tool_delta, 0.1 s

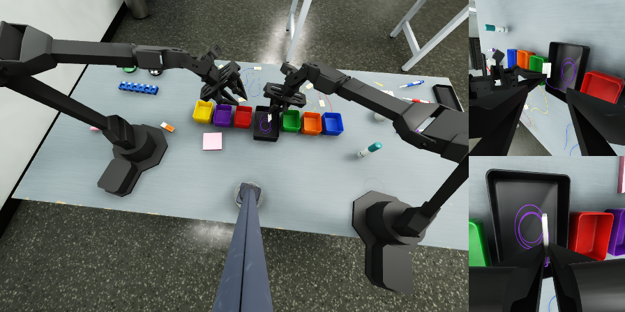R 140 544 401, -33 94 1, -94 -33 5, 3. L 19 442 374, 72 70 -2, -70 72 4, 36. Camera 1503, 0 93 38, 100 0 0

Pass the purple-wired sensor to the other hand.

R498509489484499501497 L500499520500500498500
